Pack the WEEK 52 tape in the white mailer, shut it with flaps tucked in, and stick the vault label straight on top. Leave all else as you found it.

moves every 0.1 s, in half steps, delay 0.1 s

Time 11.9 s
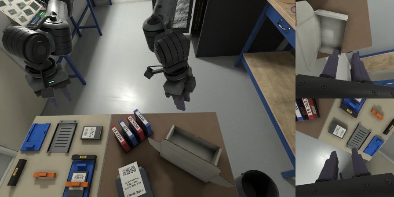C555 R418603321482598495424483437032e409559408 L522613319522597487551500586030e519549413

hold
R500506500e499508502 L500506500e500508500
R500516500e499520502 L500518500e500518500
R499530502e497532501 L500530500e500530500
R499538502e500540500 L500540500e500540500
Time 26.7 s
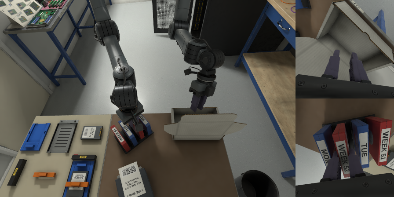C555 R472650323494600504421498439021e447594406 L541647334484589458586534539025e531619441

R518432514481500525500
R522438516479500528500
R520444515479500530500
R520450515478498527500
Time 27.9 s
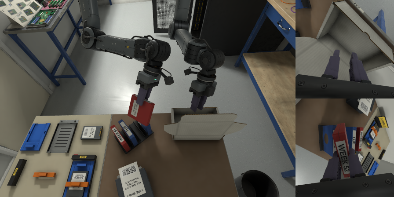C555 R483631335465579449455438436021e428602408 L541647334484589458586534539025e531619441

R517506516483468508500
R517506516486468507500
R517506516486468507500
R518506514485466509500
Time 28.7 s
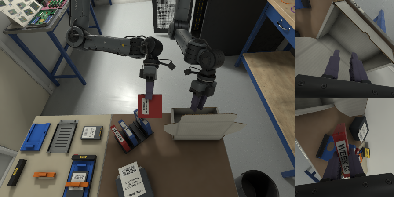C555 R491635341490562422497421438021e411600408 L541647334484589458586534539025e531619441

R521504507491464507500e474504511
R521502507493464506500e473514519
R519504506493464506500
R521502502493464506500
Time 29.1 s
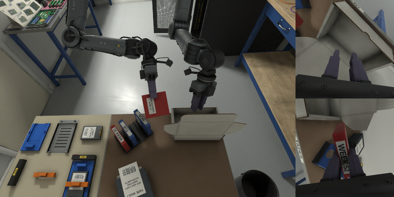C555 R496636343510557418517418445021e404601410 L541647334484589458586534539025e531619441

R522502500495464507500
R522502500498464506500
R520502500500464506500e479510519
R519502497500464506500e483500508
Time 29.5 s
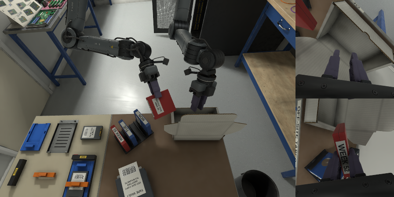C555 R500637343530555422535418455021e399605416 L541647334484589458586534539025e531619441

R518500493500464506500e488496502
R520500493501464507500e495494496
R520500493502464505500e501488487
R519500491504464506500
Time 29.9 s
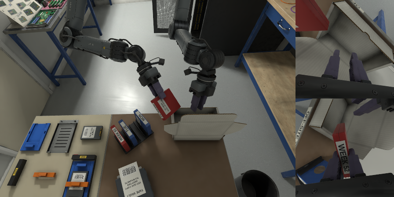C555 R505637342547558433550420466021e397604416 L541647334484589458586534539025e531619441

R518500488506464507500
R518498488506464507500
R516498487508464508500
R515498485508466508500
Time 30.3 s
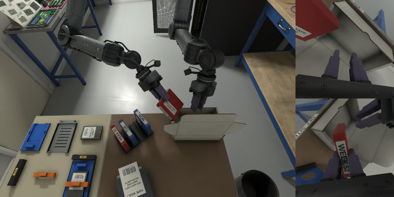C555 R509637340560563452562425479021e399600411 L541647334484589458586534539025e531619441

R517496481508466508500
R517496481509466510500e543450455
R515496480511466511500e550442454
R513496479511466509500
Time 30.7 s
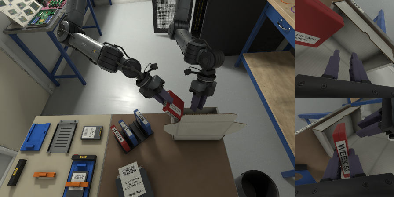C555 R512637336566571473571430491021e407591402 L541647334484589458586534539025e531619441

R513498479511466509500
R512496481511470509500
R507494488507482505500
R500498494
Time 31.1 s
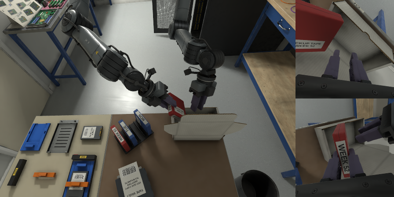C555 R515636332565576496576435503021e423577393 L541647333484589458586534539025e531619441

hold
hold
B500501500
B501508498
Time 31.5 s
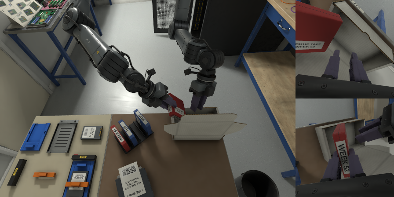C555 R515636332564576496576436504021e426576393 L541647334484589458586534539025e531619441

B502521494
B504536491
B505547488
B506554486
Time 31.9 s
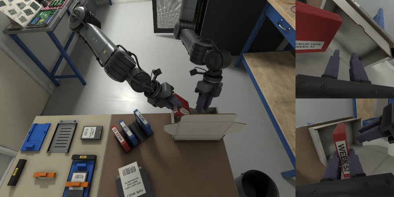C555 R523636331564576495576436502021e433576393 L549647332483589458586534537025e539619440

B506557486
B506555486
R500498500 B505548487
B504537490
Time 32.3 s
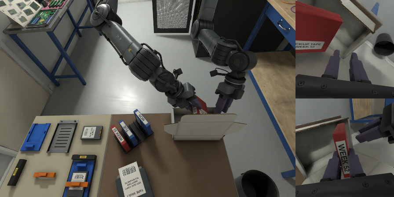C555 R541636329564576492576435499021e453576395 L568647329481589459588534534025e561619437

B502524494
B501510498
hold
hold
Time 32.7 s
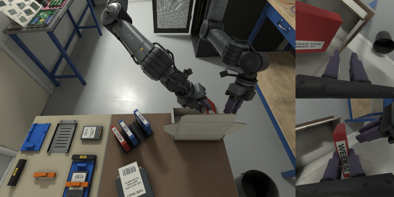C555 R548636328564576491576436498021e463576395 L574647327480589459588534532025e572619435

hold
hold
hold
hold
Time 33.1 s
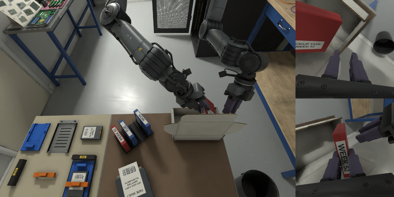C555 R547636328564576491576436498021e462576395 L573647327480589459588534532025e572619435

hold
R500504500 L500504500
R500516500e500518500 L500518500e500518500
R500532500e498534499 L500534500e500536500
R500538500e498542499 L499540502e503544499
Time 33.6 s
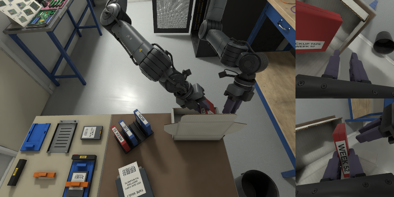C555 R547638328564576491576436498021e463577395 L573649327481589459588534532025e572620435

R500530500e498534499 L500532500e503536499
R500518500e500520500 L501518498e500520500
L501504498
hold
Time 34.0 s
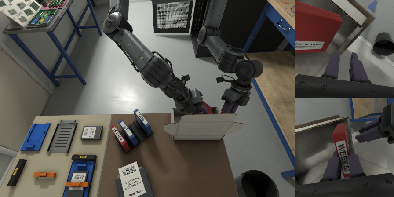C555 R547645328564576491577436498021e462584395 L573656327480589459588534532025e572628435

hold
hold
R506524494
R515548488
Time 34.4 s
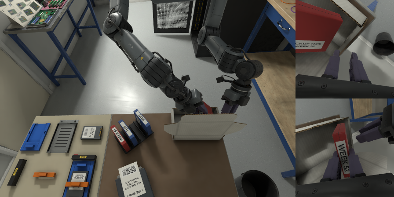C555 R547646328564576491576436498021e462584395 L573656327480589459588534532025e572627435

R519556487
R515550488500500500500
R507538492
R501526496500500500531
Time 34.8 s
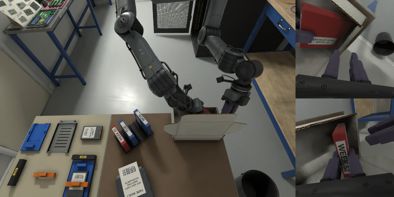C555 R551657325564576492576436498021e474585396 L574656327481589459588534532025e572628435

R498514499
hold
hold
hold
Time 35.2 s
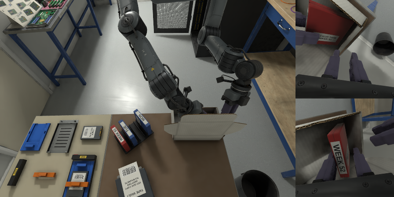C555 R551660325564576492576435498047e478585396 L573656327480589459588534532025e572628435

hold
R498502499499500502500
R492514499501500504500
R483528501499500508500
